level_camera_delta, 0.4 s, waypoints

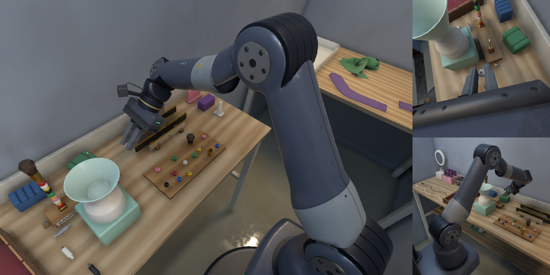R -183 502 424, -47 75 -47, -71 -1 70, 15. Base. Camera 659, 6 73 68, 100 -8 0

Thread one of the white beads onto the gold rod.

R428465477500482501494 B500500501
